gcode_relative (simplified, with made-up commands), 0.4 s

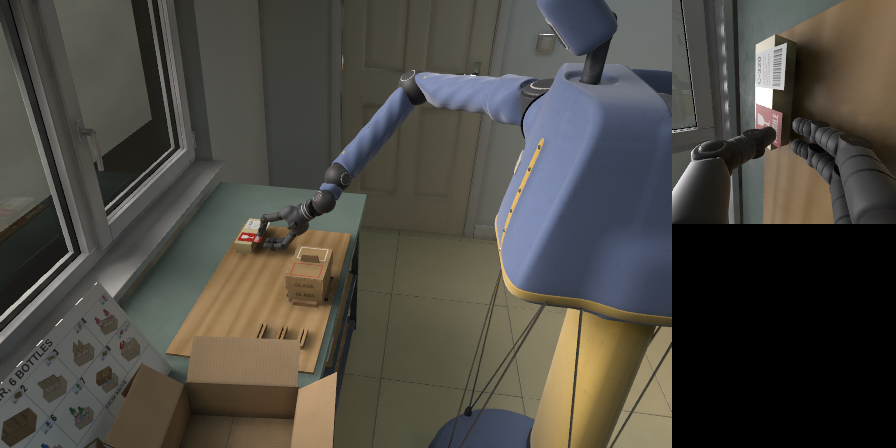R 892 -320 57, 78 0 -62, -62 0 -78, 19, tips 0 -22 176, 15 20 178, -15 20 178. Base. Camera 396 1185 1060, 14 -84 -52, -99 -17 1

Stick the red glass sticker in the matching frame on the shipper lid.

G91 G1 X21.5 Y0.6 Z-0.6 A0.0 B0.0 C0.0 S19.0
